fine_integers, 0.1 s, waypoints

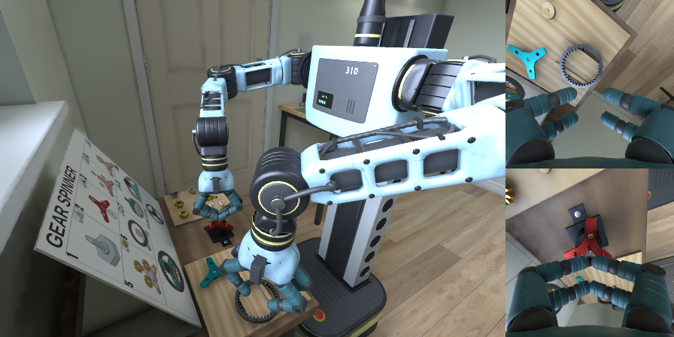R 488 31 57, 6 24 -97, -94 35 3, 2, tips 19 -9 109, 19 10 110, -19 6 107, -19 -6 107. L 504 268 86, 2 -7 -100, -57 82 -6, 29, tips 19 23 109, 19 -23 109, -19 -23 109, -19 23 109. Base. Camera 651 480 449, -44 -77 -46, -88 48 3
48821,3120,5733,-16751,24200,2455,222,1858,-857,10940,1857,985,10957,-1857,604,10729,-1857,-584,10739,50434,26802,8569,9301,-29945,1057,2919,1854,2281,10889,1857,-2258,10940,-1857,-2283,10891,-1857,2268,10900,0,0,0

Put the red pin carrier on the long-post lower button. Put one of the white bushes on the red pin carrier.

48866,3068,4887,-16742,24166,2350,0,1858,-387,10629,1857,204,10414,-1857,176,10448,-1857,-176,10420,50435,26901,8560,9302,-29950,1030,2861,1855,2301,10881,1857,-2318,10939,-1857,-2250,10905,-1857,2311,10890,-11,-26,-2
